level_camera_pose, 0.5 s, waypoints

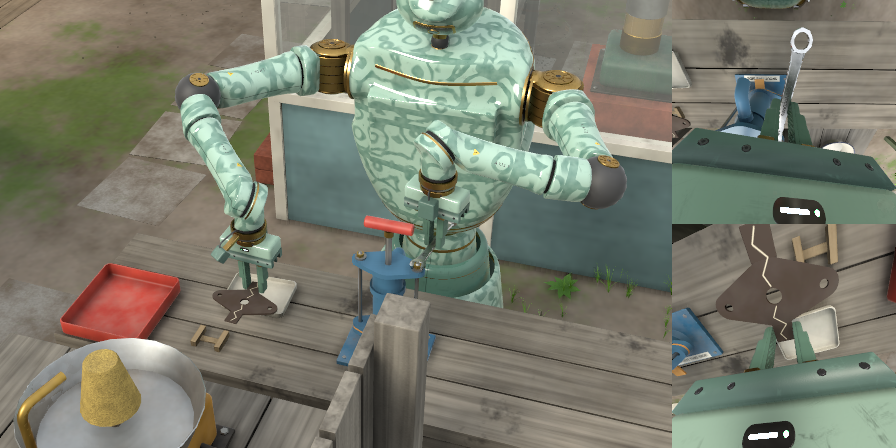R -184 1205 1404, 1 100 1, -92 1 39, 25. L 167 1071 1368, 0 100 1, 85 0 -52, 13. Base. Camera 1316, -1 60 80, 100 2 0
R454801601501600501408501539025 L542768592500600501585500448013 B500500500

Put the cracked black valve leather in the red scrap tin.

R422800610501600501412500548001 L543768591501600501579500439000
